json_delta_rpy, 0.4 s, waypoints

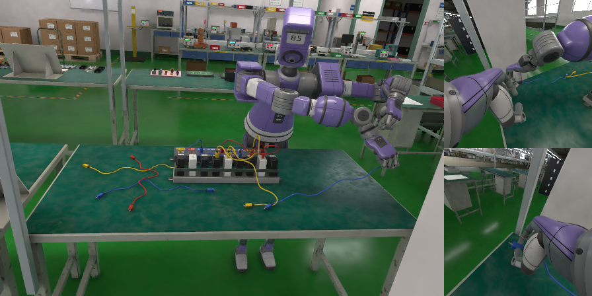R 554 286 162, -11 36 -93, 96 29 0, 1, tips 18 35 105, 19 57 107, 7 46 63, -10 43 55. L 406 301 264, -5 -45 -89, -99 13 -1, 9, tips 17 -30 106, 18 -64 108, 7 -44 74, -10 -40 66. Base. Camera 1591 -509 692, -90 13 -40, 11 99 7

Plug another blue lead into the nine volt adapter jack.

{"right": {"position": {"x": -7.5, "y": 5.8, "z": 2.8}, "rotation": {"roll": 0.0, "pitch": 0.0, "yaw": 1.3}, "grip": 0.00, "thumb": {"thumb_x": 1.9, "thumb_y": 13.0, "thumb_z": -7.0}, "index": {"index_x": 3.1, "index_y": -13.0, "index_z": -8.0}, "middle": {"middle_x": 0.0, "middle_y": 0.0, "middle_z": -0.1}, "ring": {"ring_x": 0.0, "ring_y": 0.0, "ring_z": -0.1}}, "left": {"position": {"x": 0.0, "y": -0.1, "z": 0.0}, "thumb": {"thumb_x": 0.0, "thumb_y": 0.3, "thumb_z": 0.2}, "index": {"index_x": -0.4, "index_y": -0.7, "index_z": 0.8}, "middle": {"middle_x": 0.0, "middle_y": -0.1, "middle_z": 0.2}, "ring": {"ring_x": 0.0, "ring_y": -0.1, "ring_z": -0.6}}, "base": {"forward": -0.1, "left": 0.0, "turn_left": 0.0}}
